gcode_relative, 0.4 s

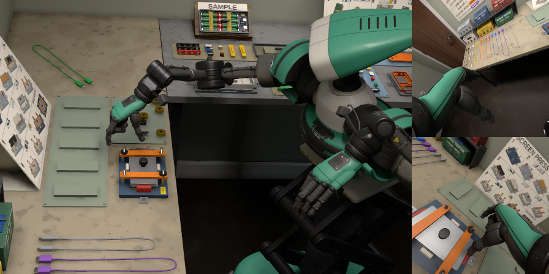R 618 -267 79, -1 6 -100, 98 -19 -2, 57, tips 15 -4 124, 15 93 125, 6 44 75, -10 40 66, -22 39 59. L 399 327 257, 0 -1 -100, -100 1 0, 96, tips 15 12 123, 21 -106 124, 4 -106 125, -13 -107 122, -28 -104 102. Base. Camera 1270 1199 1247, -43 -69 -58, -88 47 10

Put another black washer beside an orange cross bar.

T1 G91 G1 X-54.9 Y-65.8 Z8.3 A-1.3 B-0.3 C9.1 S39.6
T1 M100 (thumb) 0.0 3.7 -0.3
T1 M100 (index) -0.2 -16.2 -0.2
